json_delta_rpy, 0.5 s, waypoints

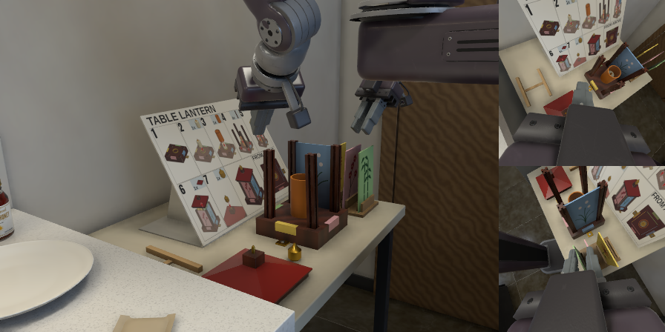R 361 -144 208, 2 63 -78, 100 -4 -1, 19. L 308 220 266, 65 -30 -70, -41 -91 0, 0. Base. Camera -243 681 387, 75 -60 -26, -63 -78 -3

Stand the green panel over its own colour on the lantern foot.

{"right": {"position": {"x": -4.3, "y": -36.3, "z": -6.2}, "rotation": {"roll": -0.2, "pitch": -0.3, "yaw": 17.9}}, "base": {"forward": -0.1, "left": -0.1, "turn_left": 0.0}}
